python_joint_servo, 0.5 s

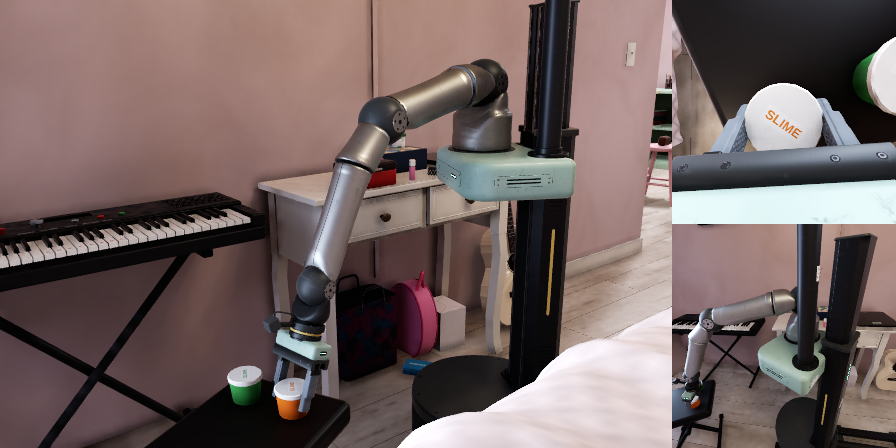R joints -40 94 1 58 -7 9 6, 541 427 512, 26 22 -94, 65 -76 0, 67. Torso joints 531. Base. Camera 523 1458 1132, -7 -96 -26, -100 8 -3
arm.servo_j([-0.695, 1.632, 0.020, 1.012, -0.117, 0.150, 0.096])
arm.gripper.move(0.067)
torso.move(0.531)
base.move(0.000, 0.000, 0.000)

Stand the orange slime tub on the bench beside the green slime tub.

arm.servo_j([-0.695, 1.635, 0.021, 1.009, -0.118, 0.148, 0.094])
arm.gripper.move(0.096)
